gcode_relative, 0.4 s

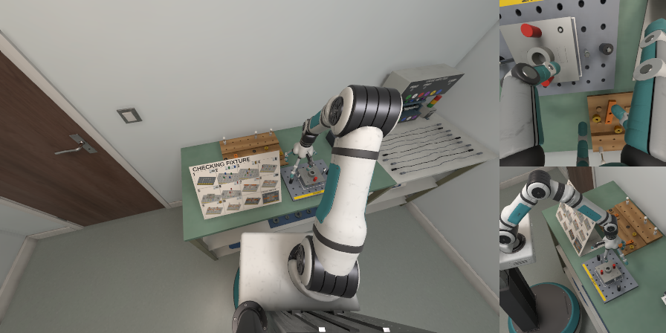R 592 -86 114, 2 1 -100, 71 70 2, 110, tips 0 -66 147, 113 -37 129, 36 49 147, -36 49 147, -112 -37 130. Base. Camera 16 186 861, 59 0 -81, 0 -100 0

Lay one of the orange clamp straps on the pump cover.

G91 G1 X29.1 Y31.3 Z-15.2 A-0.1 B0.4 C15.6 S78.1
M100 (thumb) 0.0 10.2 0.0
M100 (middle) -8.1 -11.8 0.0
M100 (ring) 8.3 -11.6 0.0
